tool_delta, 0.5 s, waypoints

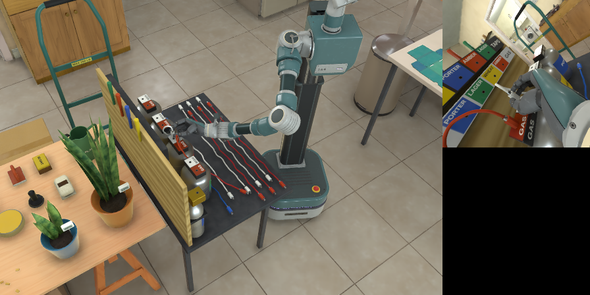R -193 1399 1239, -83 6 -55, -55 -3 83, 11, tips 16 35 123, 24 62 125, 6 62 125, -10 43 55, -22 42 51. Base. Camera 2334, 1 77 64, 100 -1 0

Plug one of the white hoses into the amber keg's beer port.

R488497501500500499489t501517494i499492497m500491497r500500500l501499501
